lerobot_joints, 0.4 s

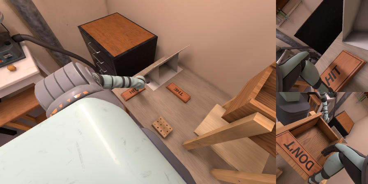R joints 89 50 -49 54 151 -143 -8, 538 -277 1342, 2 -39 -92, -3 92 -39, 72, tips 13 -3 104, 17 82 106, 4 81 105. L joints 10 45 -38 76 36 -89 143, 353 476 803, 1 1 -100, -12 -99 -1, 81, tips 13 21 98, 18 -99 98, 3 -99 99. Torso joints 423. Base. Head 49 57. Camera 41 54 1542, 35 41 -84, 76 -65 0
{"right_j1.pos": 89.5, "right_j2.pos": 50.0, "right_j3.pos": -48.7, "right_j4.pos": 53.8, "right_j5.pos": 150.9, "right_j6.pos": -142.8, "right_j7.pos": -8.4, "right_grip.pos": 89, "right_thumb_x.pos": 12.8, "right_thumb_y.pos": -3.2, "right_thumb_z.pos": 104.5, "right_index_x.pos": 17.3, "right_index_y.pos": 81.6, "right_index_z.pos": 105.5, "right_middle_x.pos": 3.8, "right_middle_y.pos": 81.1, "right_middle_z.pos": 105.5, "left_j1.pos": 10.4, "left_j2.pos": 45.0, "left_j3.pos": -37.6, "left_j4.pos": 75.6, "left_j5.pos": 35.8, "left_j6.pos": -89.3, "left_j7.pos": 142.6, "left_grip.pos": 100, "left_thumb_x.pos": 13.0, "left_thumb_y.pos": 20.9, "left_thumb_z.pos": 97.9, "left_index_x.pos": 17.9, "left_index_y.pos": -98.7, "left_index_z.pos": 98.2, "left_middle_x.pos": 3.4, "left_middle_y.pos": -99.4, "left_middle_z.pos": 99.5, "t1.pos": 423.1, "forward.pos": 0.0, "left.pos": 0.0, "turn_left.pos": 0.0, "pan.pos": 49.5, "tilt.pos": 57.1}

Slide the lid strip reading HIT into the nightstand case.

{"right_j1.pos": 89.5, "right_j2.pos": 50.0, "right_j3.pos": -48.8, "right_j4.pos": 53.8, "right_j5.pos": 150.9, "right_j6.pos": -142.8, "right_j7.pos": -8.3, "right_grip.pos": 89, "right_thumb_x.pos": 12.7, "right_thumb_y.pos": -3.1, "right_thumb_z.pos": 104.5, "right_index_x.pos": 17.2, "right_index_y.pos": 80.8, "right_index_z.pos": 105.5, "right_middle_x.pos": 3.7, "right_middle_y.pos": 80.6, "right_middle_z.pos": 105.5, "left_j1.pos": 10.7, "left_j2.pos": 43.4, "left_j3.pos": -37.3, "left_j4.pos": 71.7, "left_j5.pos": 35.7, "left_j6.pos": -88.1, "left_j7.pos": 143.3, "left_grip.pos": 100, "left_thumb_x.pos": 12.6, "left_thumb_y.pos": 21.4, "left_thumb_z.pos": 97.2, "left_index_x.pos": 17.8, "left_index_y.pos": -98.7, "left_index_z.pos": 98.2, "left_middle_x.pos": 3.4, "left_middle_y.pos": -99.3, "left_middle_z.pos": 99.5, "t1.pos": 423.1, "forward.pos": 0.0, "left.pos": 0.0, "turn_left.pos": 0.0, "pan.pos": 49.3, "tilt.pos": 57.1}
